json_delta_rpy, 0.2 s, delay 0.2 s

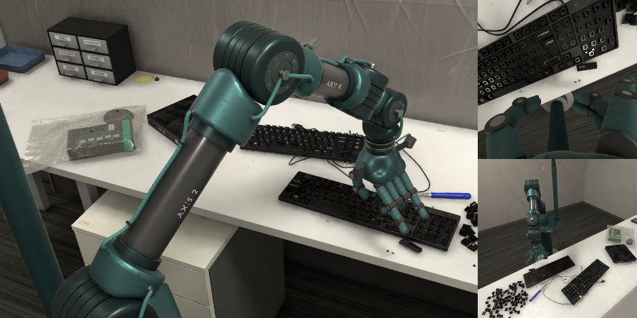R 629 178 97, 1 -3 -100, 27 -96 3, 50, tips 0 -36 132, 35 99 132, 12 33 133, -12 33 133, -35 103 129. Camera 41 -646 942, 26 77 -58, 93 -37 -8

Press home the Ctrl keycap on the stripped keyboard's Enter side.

{"arm": {"position": {"x": -3.8, "y": -0.8, "z": 5.5}, "rotation": {"roll": 0.3, "pitch": 0.1, "yaw": 0.0}, "grip": 0.47}}
